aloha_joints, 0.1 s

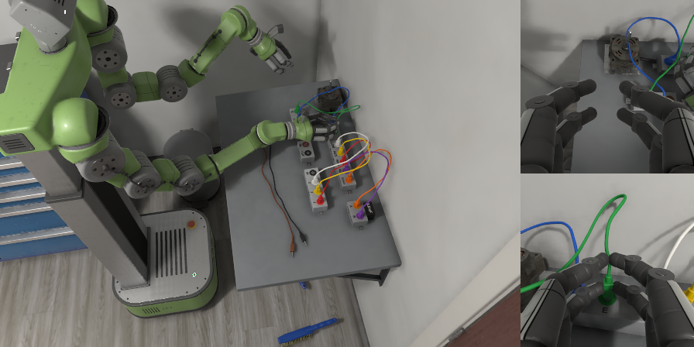R joints -27 22 13 57 -53 -26 155, 766 62 74, 98 13 -17, 14 -99 6, 0, tips 19 -5 148, 18 9 148, -18 12 146, -18 -10 146. L joints 11 -5 71 66 46 -116 121, 633 272 195, 61 0 -79, 0 -100 0, 24, tips 18 20 147, 18 -20 147, -18 -20 147, -18 20 147. Torso joints 682. Base. Camera 440 -899 1246, 3 56 -82, 99 -14 -6
[0.186, -0.088, 1.238, 1.160, 0.794, -2.032, 2.112, 0.19, 0.018, 0.020, 0.147, 0.018, -0.020, 0.147, -0.018, -0.020, 0.147, -0.018, 0.020, 0.147, -0.477, 0.384, 0.221, 0.997, -0.930, -0.460, 2.697, 0.00, 0.019, -0.005, 0.148, 0.018, 0.009, 0.148, -0.018, 0.012, 0.146, -0.018, -0.010, 0.146, 0.682, 0.000, 0.000, 0.000]

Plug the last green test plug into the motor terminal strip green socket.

[0.185, -0.082, 1.235, 1.156, 0.793, -2.030, 2.111, 0.20, 0.018, 0.020, 0.147, 0.018, -0.021, 0.147, -0.018, -0.020, 0.147, -0.018, 0.020, 0.147, -0.476, 0.419, 0.156, 0.978, -1.021, -0.438, 2.782, 0.00, 0.018, 0.022, 0.131, 0.018, -0.027, 0.124, -0.018, -0.021, 0.127, -0.018, 0.021, 0.127, 0.682, 0.000, 0.000, 0.000]
